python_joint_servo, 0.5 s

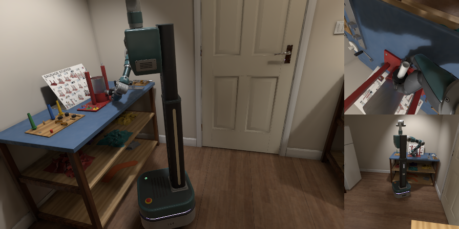R joints 8 77 -73 119 -13 -91 -56, 290 -480 840, 63 -77 9, -14 -22 -96, 43, tips 15 17 124, 24 75 125, 7 76 125, -10 43 56, -22 42 51. Torso joints 738. Base. Camera 89 1136 1349, -15 -89 -43, -98 19 -7
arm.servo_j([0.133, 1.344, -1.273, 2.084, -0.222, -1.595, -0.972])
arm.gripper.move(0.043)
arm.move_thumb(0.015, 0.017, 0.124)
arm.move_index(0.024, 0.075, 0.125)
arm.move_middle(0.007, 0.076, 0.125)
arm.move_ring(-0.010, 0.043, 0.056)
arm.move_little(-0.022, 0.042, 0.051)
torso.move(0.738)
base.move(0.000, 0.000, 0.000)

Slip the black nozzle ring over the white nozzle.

arm.servo_j([0.152, 1.341, -1.258, 2.061, -0.202, -1.569, -0.996])
arm.gripper.move(0.029)
arm.move_thumb(0.016, 0.037, 0.120)
arm.move_index(0.023, 0.064, 0.123)
arm.move_middle(0.006, 0.067, 0.123)
arm.move_little(-0.022, 0.042, 0.050)
